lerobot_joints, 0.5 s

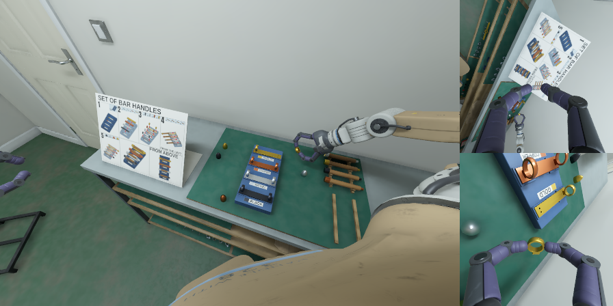R joints 31 86 -62 89 -23 17 82, 396 -502 880, 54 35 -77, 79 11 60, 24, tips 0 -21 130, 0 19 130. L joints 121 71 -108 119 -46 6 -46, 462 271 1131, 55 -51 -67, 77 0 64, 14, tips 0 16 146, 0 -15 147. Torso joints 545. Base. Head -26 49. Camera 88 -35 1412, 59 -29 -75, -44 -90 0
{"right_j1.pos": 31.3, "right_j2.pos": 85.8, "right_j3.pos": -62.4, "right_j4.pos": 89.1, "right_j5.pos": -23.2, "right_j6.pos": 17.1, "right_j7.pos": 82.3, "right_grip.pos": 19, "right_thumb_x.pos": 0.0, "right_thumb_y.pos": -21.2, "right_thumb_z.pos": 129.9, "right_index_x.pos": 0.0, "right_index_y.pos": 19.4, "right_index_z.pos": 130.3, "left_j1.pos": 120.6, "left_j2.pos": 70.9, "left_j3.pos": -107.8, "left_j4.pos": 118.9, "left_j5.pos": -46.2, "left_j6.pos": 6.5, "left_j7.pos": -46.5, "left_grip.pos": 11, "left_thumb_x.pos": 0.0, "left_thumb_y.pos": 15.6, "left_thumb_z.pos": 145.8, "left_index_x.pos": 0.0, "left_index_y.pos": -14.8, "left_index_z.pos": 146.7, "t1.pos": 544.9, "forward.pos": 0.0, "left.pos": 0.0, "turn_left.pos": 0.0, "pan.pos": -25.9, "tilt.pos": 48.7}

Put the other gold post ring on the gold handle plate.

{"right_j1.pos": 15.2, "right_j2.pos": 75.3, "right_j3.pos": -58.2, "right_j4.pos": 73.6, "right_j5.pos": 7.2, "right_j6.pos": 42.4, "right_j7.pos": 128.8, "right_grip.pos": 7, "right_thumb_x.pos": 0.0, "right_thumb_y.pos": -15.9, "right_thumb_z.pos": 127.8, "right_index_x.pos": 0.0, "right_index_y.pos": 10.9, "right_index_z.pos": 127.3, "left_j1.pos": 120.6, "left_j2.pos": 70.9, "left_j3.pos": -107.8, "left_j4.pos": 118.9, "left_j5.pos": -46.2, "left_j6.pos": 6.4, "left_j7.pos": -46.5, "left_grip.pos": 11, "left_thumb_x.pos": 0.0, "left_thumb_y.pos": 15.7, "left_thumb_z.pos": 145.8, "left_index_x.pos": 0.0, "left_index_y.pos": -14.6, "left_index_z.pos": 146.9, "t1.pos": 544.9, "forward.pos": 0.0, "left.pos": 0.0, "turn_left.pos": 0.0, "pan.pos": -25.8, "tilt.pos": 48.7}
